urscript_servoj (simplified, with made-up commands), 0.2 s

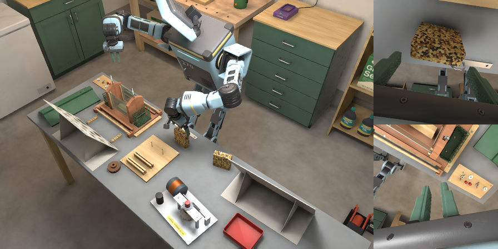R joints 135 73 -89 116 -75 106 2, 402 -374 317, 0 0 -100, 69 -73 0, 17. L joints 127 37 -117 104 -71 78 54, 438 189 133, -26 2 -97, -11 -99 0, 110. Torso joints 432. Base. Camera 1317 1075 1440, -50 -48 -72, -67 74 -3
right: servoj([2.3602, 1.2696, -1.5592, 2.0195, -1.3060, 1.8511, 0.0317])
right: rq_move(215)
left: servoj([2.2180, 0.6386, -2.0356, 1.8069, -1.2335, 1.3598, 0.9347])
left: rq_move(0)
set_torso([0.432])
set_base([0.000, 0.000, 0.0000])

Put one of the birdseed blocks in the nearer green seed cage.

right: servoj([2.3597, 1.2687, -1.5596, 2.0185, -1.3064, 1.8509, 0.0311])
left: servoj([2.1975, 0.6253, -2.0420, 1.7903, -1.2435, 1.3523, 0.9330])
